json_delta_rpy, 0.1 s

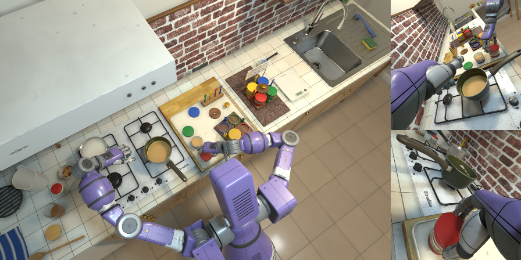R 438 -82 90, 9 8 -99, 71 70 12, 66, tips 14 7 124, 24 89 125, 6 88 125, -10 43 56. L 557 332 301, 0 -10 -100, -31 95 -9, 0, tips 65 -95 80, 23 -80 105, 5 -84 111, -13 -79 106. Base. Camera 114 193 1411, 34 -20 -92, -51 -86 1

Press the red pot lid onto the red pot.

{"right": {"position": {"x": 0.7, "y": 0.4, "z": -2.0}, "rotation": {"roll": -1.6, "pitch": 1.7, "yaw": 0.0}, "grip": 0.54}}
